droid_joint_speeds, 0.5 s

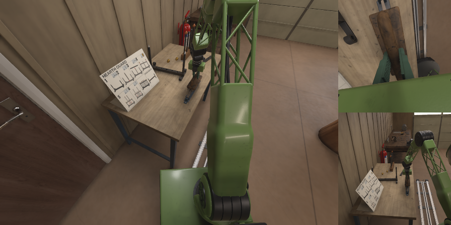R joints 3 40 106 -12 31 38, 852 -71 856, 6 -11 -99, -51 -86 7, 21. Torso joints 573. Base. Camera 15 190 1487, 62 -4 -78, -6 -100 0

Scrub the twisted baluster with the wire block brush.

[-0.08, -0.09, 0.26, -0.07, -0.15, 0.16, 1.00, -0.001, 0.000, 0.000, 0.000]
